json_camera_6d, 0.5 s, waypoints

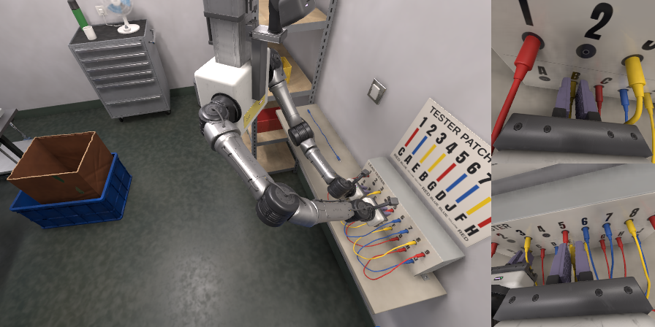R 534 191 897, 87 13 47, 22 75 -62, 11. L 555 131 1085, 87 14 47, 21 75 -63, 12. Base. Camera 1004, -3 -64 -77
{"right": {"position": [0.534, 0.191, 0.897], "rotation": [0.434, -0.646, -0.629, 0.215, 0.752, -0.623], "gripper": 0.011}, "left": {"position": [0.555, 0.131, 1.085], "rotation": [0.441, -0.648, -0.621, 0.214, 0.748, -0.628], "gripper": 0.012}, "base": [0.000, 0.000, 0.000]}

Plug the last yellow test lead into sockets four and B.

{"right": {"position": [0.534, 0.192, 0.896], "rotation": [0.433, -0.645, -0.629, 0.215, 0.752, -0.623], "gripper": 0.000}, "left": {"position": [0.545, 0.124, 1.076], "rotation": [0.435, -0.648, -0.626, 0.209, 0.748, -0.630], "gripper": 0.021}, "base": [0.000, 0.000, 0.000]}
